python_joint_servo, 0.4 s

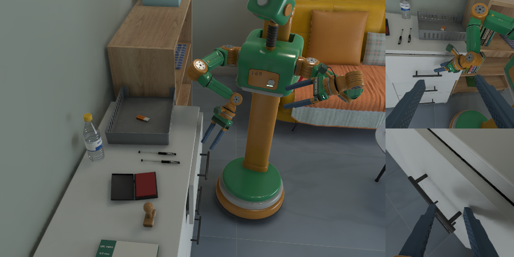R joints 96 26 -125 122 -134 89 137, 401 -160 153, 56 -33 -76, -50 -87 1, 44. L joints 87 50 -40 72 -51 103 -29, 374 130 446, -2 -86 -50, -95 -13 27, 80. Torso joints 640. Camera 1489 176 1136, -73 -27 -62, -35 94 0
right.servo_j([1.681, 0.447, -2.173, 2.137, -2.334, 1.549, 2.388])
right.gripper.move(0.044)
left.servo_j([1.513, 0.869, -0.703, 1.253, -0.886, 1.795, -0.513])
left.gripper.move(0.080)
torso.move(0.640)

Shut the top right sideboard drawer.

right.servo_j([1.692, 0.524, -2.186, 2.105, -2.334, 1.529, 2.361])
left.servo_j([1.514, 0.868, -0.703, 1.252, -0.887, 1.796, -0.513])
